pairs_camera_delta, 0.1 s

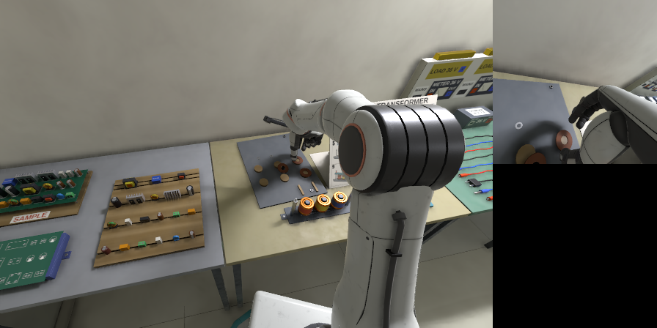R 215 -53 928, 3 69 72, 50 -63 59, 53, tips 22 29 176, 33 103 178, 9 103 178, -14 57 93, -30 56 85. Base. Camera 711, 0 -68 -73

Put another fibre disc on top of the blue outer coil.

position x=+1 y=+5 z=+5 rotation rx=+0.0 ry=-0.2 rz=+0.0 grip=-1 thumb thumb_x=+0 thumb_y=+0 thumb_z=+0 index index_x=+0 index_y=+0 index_z=+0 ring ring_x=+0 ring_y=+0 ring_z=+0 little little_x=+0 little_y=+0 little_z=+0 | base forward=+0 left=+0 turn_left=+0.0
